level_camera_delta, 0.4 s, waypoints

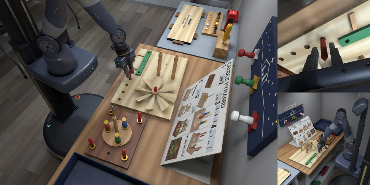R -47 715 724, 22 97 -14, 51 0 86, 28. Base. Camera 774, 0 77 64, 100 0 0

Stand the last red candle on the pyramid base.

R501499500500500499479 B500500500
